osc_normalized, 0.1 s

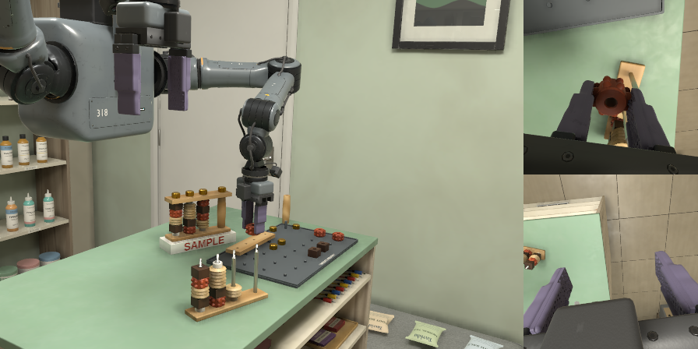R 511 -428 515, 0 0 -100, 0 -100 0, 94. L 385 144 170, 0 0 -100, 91 -41 0, 37. Base. Camera 926 -977 563, -41 89 -20, 90 43 4

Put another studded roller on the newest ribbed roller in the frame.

[0.000, 0.000, 0.000, 0.000, 0.000, 0.000, -1.00, -0.007, -0.141, 0.021, 0.000, 0.000, 0.000, 1.00, 0.000, 0.000, 0.000]
